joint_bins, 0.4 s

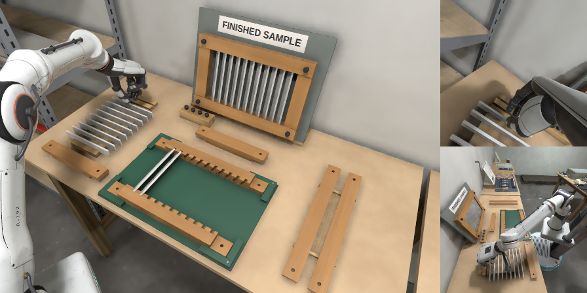R joints -57 39 70 -41 49 35, 525 628 68, 0 0 -100, 90 43 0, 8, tips 21 52 177, 34 81 178, 8 81 178, -14 57 94, -31 55 85. Torso joints 403. Base. Camera 283 -320 736, 40 58 -71, 82 -57 0

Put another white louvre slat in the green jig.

128 131 132 127 119 135 13 128 128 128 128 128 128 128 128 128 128 128 128 128 128 128 128 128 128 128
